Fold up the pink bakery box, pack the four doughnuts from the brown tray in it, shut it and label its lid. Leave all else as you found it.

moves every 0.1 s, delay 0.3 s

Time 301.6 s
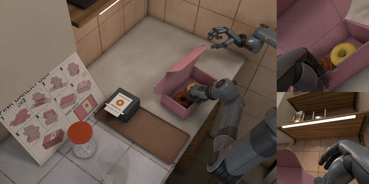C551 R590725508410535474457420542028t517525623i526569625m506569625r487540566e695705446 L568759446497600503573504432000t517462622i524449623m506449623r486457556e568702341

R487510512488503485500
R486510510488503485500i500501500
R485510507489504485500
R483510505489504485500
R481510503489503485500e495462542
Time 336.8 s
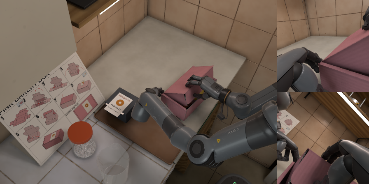C551 R562743448449572546446431548042t517517623i526576625m506576624r487540561e681706447 L529764449550583525514521403060t516491623i527415625m506415624r487460566e552693348

R502501497496500495500t500499500i500501500m500501500
R502500497496500495500t500498500i500502500m500502500r500500499
R503500497495499495500t500499500i500499500m500499500
R503500497495499495500t500499500i500499500m500499500 Li500502499
R504500496496500494500t500496500i500502500m500501500
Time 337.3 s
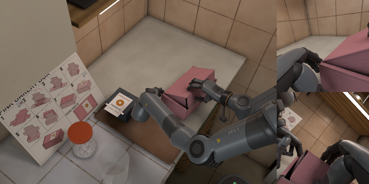C551 R565746446452576543443435551043t517518623i526577625m506577624r487540561e683707445 L529764449550583525514521403059t516491623i527416625m506415624r487460566e552693348

R504503496496500494500t500492500i501507499m500506499r500500502
R504505496495500495500t500497500i500503499m500502499r500500503 Li500498500
R505509495495500495500t500494501i501507500m500506500r500500504e502500500
R506512495495500495500t500497500i500503500m500503500r500500503
R506515495496500495500t500492500i501508500m500508500r500500502 Li500499500
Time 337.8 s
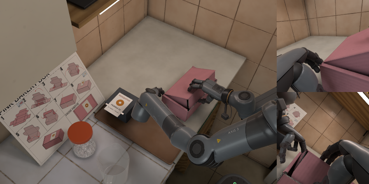C551 R567747444460584537437445556054t517512623i527583624m506583624r487541562e685707443 L529764449550583525514521403058t516491623i527418624m506415624r487460566e552693348

R506516495496500495500i501507500m500507500r500500502
R504511497
R501504499
hold
Ri500499500m500498501
